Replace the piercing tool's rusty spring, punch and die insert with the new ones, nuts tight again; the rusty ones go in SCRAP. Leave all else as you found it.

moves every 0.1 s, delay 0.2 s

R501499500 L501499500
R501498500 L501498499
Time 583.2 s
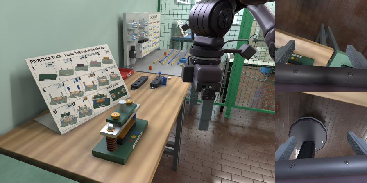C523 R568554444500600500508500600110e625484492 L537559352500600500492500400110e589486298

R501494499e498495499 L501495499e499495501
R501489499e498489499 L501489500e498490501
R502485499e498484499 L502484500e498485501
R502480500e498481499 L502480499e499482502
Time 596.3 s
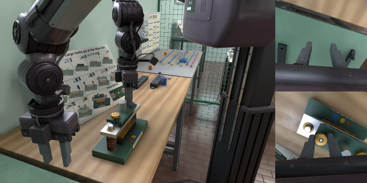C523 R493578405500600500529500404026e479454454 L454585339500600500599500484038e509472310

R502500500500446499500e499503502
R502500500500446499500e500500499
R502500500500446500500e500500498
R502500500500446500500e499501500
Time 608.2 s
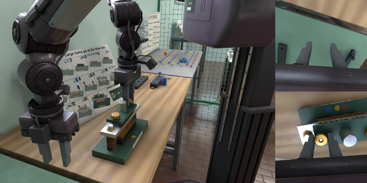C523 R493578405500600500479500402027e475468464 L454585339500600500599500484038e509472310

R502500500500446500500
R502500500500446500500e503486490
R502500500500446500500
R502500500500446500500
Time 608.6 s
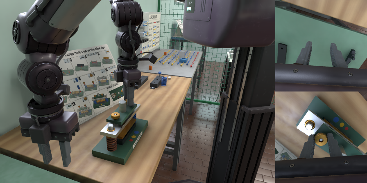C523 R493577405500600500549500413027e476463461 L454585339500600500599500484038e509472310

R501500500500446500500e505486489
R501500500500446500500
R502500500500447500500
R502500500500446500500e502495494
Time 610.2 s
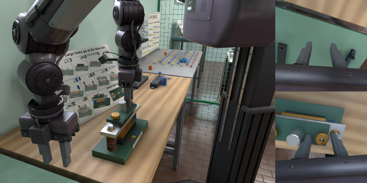C523 R493577404500600501531499595037e479453453 L454585339500600500599500484038e509472310

R501499501500554501500
R501499501500554501500e496512509
R501500501500554500500
R501500501500554500500
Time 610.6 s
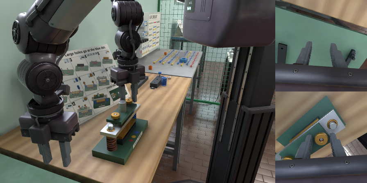C523 R493577404500600500586500551037e477458457 L454585339500600500599500484038e509472310

R501499501500554500500
R501499500500554500500
R501500501500553501500
R501500501500553501500e498512507
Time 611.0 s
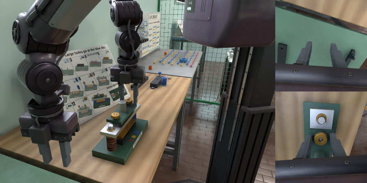C523 R493577404501600500592499460037e475466463 L454585339500600500599500484038e509472310

R501500500500554500500
R501500500500554500500
R501500501500554500500
R501499501500553500500e500512504
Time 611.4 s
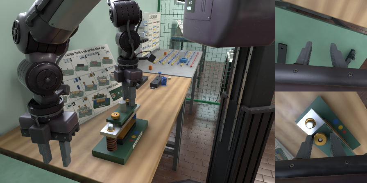C523 R493577404500600500543500410037e475470465 L454585339500600500599500484038e509472310

R501499501500554500500
R501499500500554500500
R501500501500554500500e500511504
R501500501500554500500
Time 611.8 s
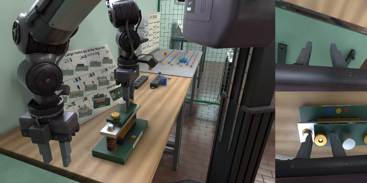C523 R493577404500600499462500408037e474476468 L454585339500600500599500484038e509473310

R501500500500554500500e500504500
R501500501500553500500e500499498
R501499501500553500500
R501499501500554500500e500498498
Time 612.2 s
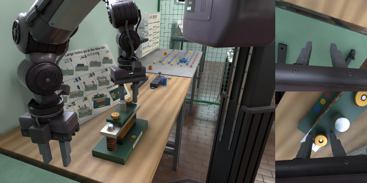C523 R493577404500600500406500466037e474480470 L454585339500600500599500484038e509472310

R501500501500554500500e500496496
R501499500500550500483
R501499500500531500500
R501500501500511500500
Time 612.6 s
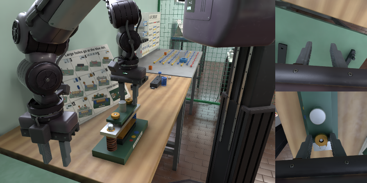C523 R493577404499600500411499545037e474480469 L454585339500600500599500484038e509472310

hold
hold
hold
hold
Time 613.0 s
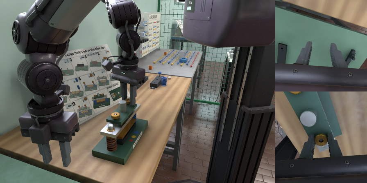C523 R493577404500600500421499561027e475482470 L454585339500600500599500484038e509472310

hold
R501499500500477500490
R501499500500454500500e499488496
R501499500500447500500
R501499500500446500500
R501499500500446500500e500486494
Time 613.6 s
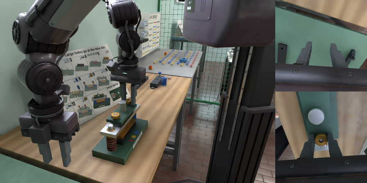C523 R493577404500600500402500521026e474478468 L454585339500600500599500484038e509472310

R501499500500446500500
R501499500500446500500
R501499500500446500500
R501499500500446500500e501486493
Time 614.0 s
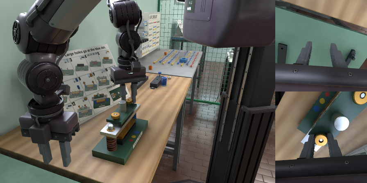C523 R493577404500600500413500450026e474473467 L454585339500600500599500484038e509472310

R501499500500446500500
R501499500500446500500
R501500500500446500500e502485492
R501500500500446500500
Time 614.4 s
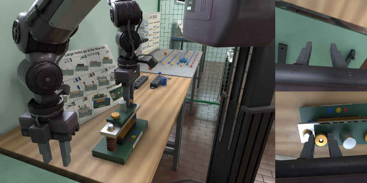C523 R493577405500600500478500402026e475468464 L454585339500600500599500484038e509472310

R501500500500446500500
R501500499500446500500e504486489
R501500499500446500500
R501500499500446500500
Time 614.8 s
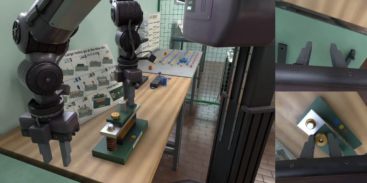C523 R493577405500600500558500418026e476462460 L454585339500600500599500484038e509472310

R501500499499446500500e505485489
R501500499499447500500
R501500499500446500500e503493492
R501500499500446500500e501498497
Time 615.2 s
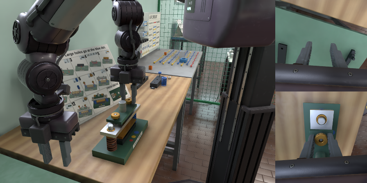C523 R493577405501600500599499487026e478455455 L454585339500600500599500484038e509472310

R501500499500446500500e500500499
R502500499500446500500e500500498
R502500499500446500500e498504501
R502500499500446500500
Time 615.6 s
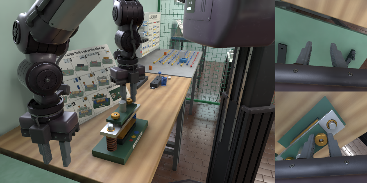C523 R493577405500600501569500572026e480452452 L454585339500600500599500484038e509472310

R501500500500450499515
R502500500500469499511
R502499500500493500500
R502499500500521500500
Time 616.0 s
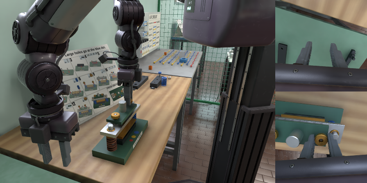C523 R493577405500600501506499600026e480450451 L454585339500600500599500484038e509472310

R501499500500544500500
R500500501500553500500
R501500502500554500500
R501500501500554500500
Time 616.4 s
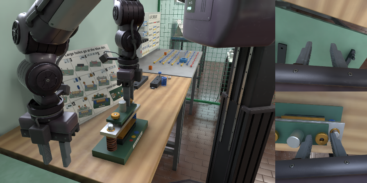C523 R493577404500600501530499595037e479452453 L454585339500600500599500484038e509472310

R501499500500554500500
R501499500500554501500e496513509
R501500501500554501500
R502500501500554500500
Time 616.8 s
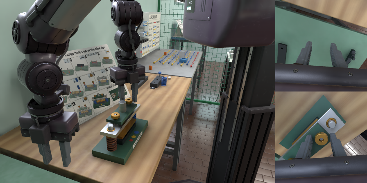C523 R493577404501600500591499542037e477460459 L454585339500600500599500484038e509472310

R501499501500554500500
R501499501500553500500e498512508
R501500500500553501500
R501500500500554501500
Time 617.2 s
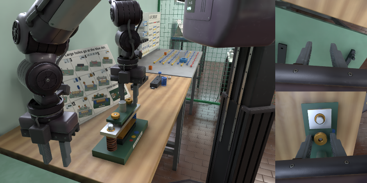C523 R493577404501600500592499460037e475466463 L454585339500600500599500484038e509472310

R501500500500554500500
R500500501500554500500e499511507
R501500501500554500500
R501499501500554500500
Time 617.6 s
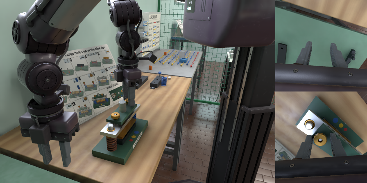C523 R493577404500600500523500403037e474473467 L454585339500600500599500484038e509472310

R501499501500554500500
R501500501500553500500e500511504
R501500500500553500500
R501499500500554500500e500500498
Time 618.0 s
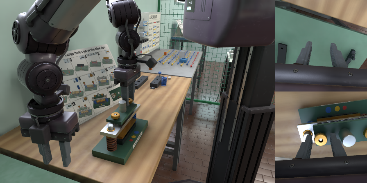C523 R493577404500600500444500417037e474479469 L454585339500600500599500484038e509472310

R501499501500554500500e500497498
R501499501500554500500e500501500
R501500501500554500500e500499498
R501500501500554500500
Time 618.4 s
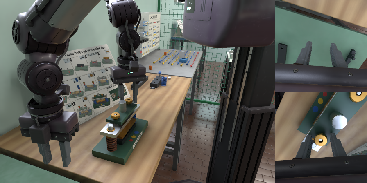C523 R493577404500600500403500475037e474479469 L454585339500600500599500484038e509472310

R501499500500550500483e500506502
R501500501500531500500
R501499500500511500500
hold
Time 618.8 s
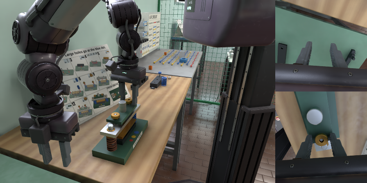C523 R493577404500600500415500553037e474481470 L454585339500600500599500484038e509472310

hold
hold
hold
hold
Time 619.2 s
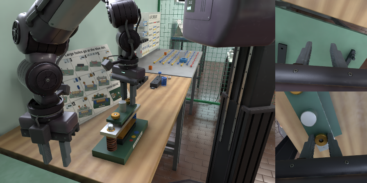C523 R493577404500600500421500561027e474481470 L454585339500600500599500484038e509472310

R502499500500500500490
R502498500500496500490
R502498500500477500490
R502498500500457500500
R501498500500449500500e499488496
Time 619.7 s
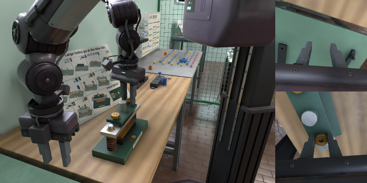C523 R493577404500600500416500555026e474481469 L454585339500600500599500484038e509472310

R501498501500447500500
R501498500500447500500
R501498500500447500500e500486496
R501498500500447500500
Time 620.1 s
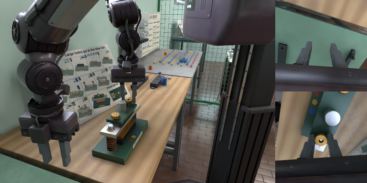C523 R493577404500600500402500480026e474477468 L454585339500600500599500484038e509472310

R501498500500447500500
R501499500500447500500e501485494
R501499500499447500500
R501499500500447500500
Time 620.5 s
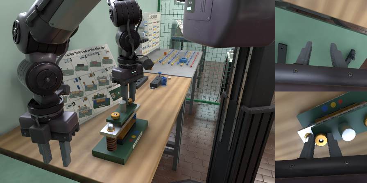C523 R493577404500600500447500415026e475472466 L454585339500600500599500484038e509472310

R501499500500447500500e502486492
R500499500499447500500
R501499500499447500500
R501499499500448500500e503486490
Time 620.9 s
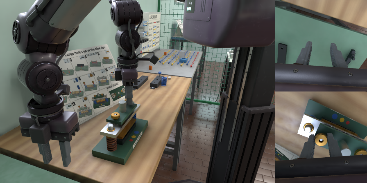C523 R493577405501600500526500403026e475465462 L454585339500600500599500484038e509472310

R501499499499447500500
R501499499499447500500
R501499499499447500500e506484488
R501499499499447500500
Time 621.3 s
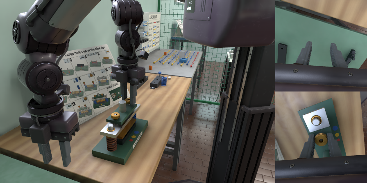C523 R493577405501600500588500453026e477459458 L454585339500600500599500484038e509472310

R501499499500447500500
R501499499500447500500e503494494
R501499499499447500500e501498498
R502499499499447499500e498502504
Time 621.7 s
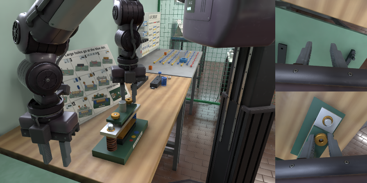C523 R493577405500600501595500532026e480452453 L454585339500600500599500484038e509472310

R502499500500447500500
R502500500500448500500
R502499500500451500500
R502496500500470500500
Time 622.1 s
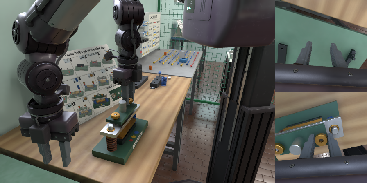C523 R493577405500600501542500591026e480451452 L454585339500600500599500484038e509472310

R502493500500490500500
hold
hold
hold
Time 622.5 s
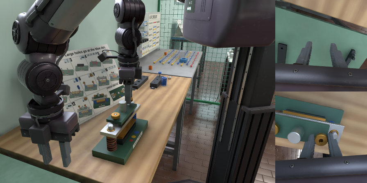C523 R493575404499600501506499600026e482447449 L454585339500600500599500484038e509472310

R503489503500503499500 L509493510500505500500
R505482507500509499500 L518486521500510500500
R510488520500525500500 L524480529500513500500
R515499531500541501500e490514537 L527477534499515500500
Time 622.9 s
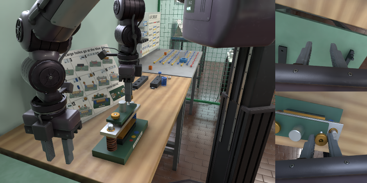C523 R493572405500600501510499600026e483445451 L456584342500600500598500479038e509471310

R518509536500549500500e483540551 L528477536499517500500
R517517537500550500500e484559558 L527478536500517500500
R517527537500548500500e492562552 L527479535500517499500
R516535533500545500500e500560543 L528479534500517499500
